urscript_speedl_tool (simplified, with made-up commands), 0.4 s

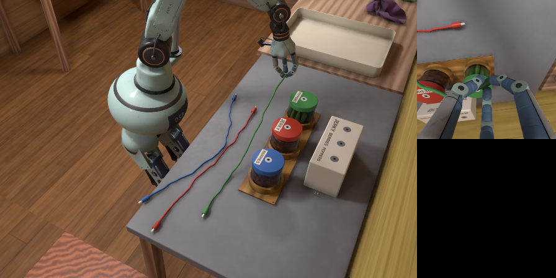R 296 920 1261, 23 97 -6, 88 -18 44, 13, tips 0 -13 152, 13 7 146, -14 9 148. Base. Camera 1106, 0 71 70, 100 0 0

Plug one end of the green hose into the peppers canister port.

speedl(in_tool([-0.092, 0.042, -0.072, 0.33, -0.57, -0.32]), a=5)
rq_move(255)
set_thumb([0.000, 0.000, 0.000])
set_index([0.000, 0.000, 0.000])
set_middle([0.000, 0.000, 0.000])
set_base([0.000, 0.000, 0.000])
